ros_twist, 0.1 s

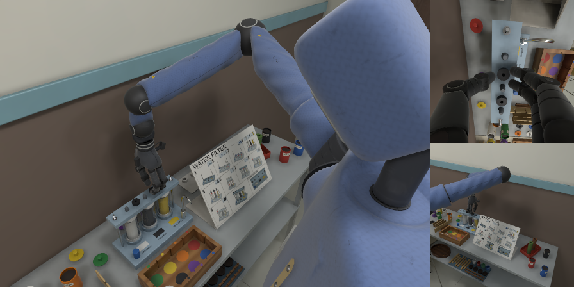R 680 -309 1075, 0 0 -100, -96 26 0, 27, tips 0 -25 176, 15 24 178, -15 24 178. Base. Camera 148 291 1822, 34 -74 -58, -91 -42 2

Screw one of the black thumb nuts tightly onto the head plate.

twist: {linear: {x: 0.001, y: 0.002, z: -0.048}, angular: {x: 0.00, y: 0.00, z: 0.00}}
gripper: {position: 0.020}
thumb: {thumb_x: 0.000, thumb_y: 0.021, thumb_z: -0.001}
index: {index_x: 0.000, index_y: -0.025, index_z: -0.001}
middle: {middle_x: 0.000, middle_y: -0.023, middle_z: -0.001}
cmd_vel: {linear: {x: 0.000, y: 0.000}, angular: {z: 0.00}}
